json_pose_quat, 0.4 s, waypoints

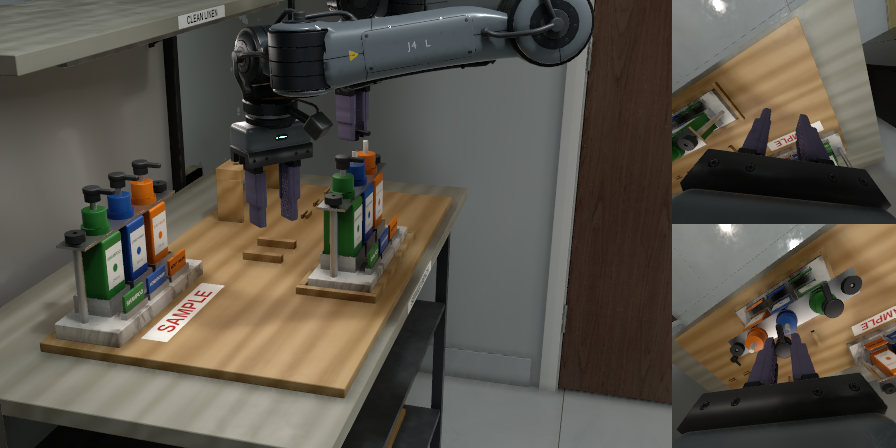R 244 -37 240, 0 0 -100, 34 94 0, 22. L 262 273 201, 0 0 -100, 62 79 0, 37. Base. Camera -142 1289 580, 28 -90 -34, -95 -30 0
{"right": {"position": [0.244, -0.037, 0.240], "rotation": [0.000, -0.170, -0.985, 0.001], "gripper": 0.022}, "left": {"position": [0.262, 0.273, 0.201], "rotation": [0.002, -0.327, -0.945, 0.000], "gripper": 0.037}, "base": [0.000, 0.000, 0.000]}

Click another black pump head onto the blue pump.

{"right": {"position": [0.245, -0.036, 0.240], "rotation": [0.000, -0.170, -0.985, 0.000], "gripper": 0.000}}
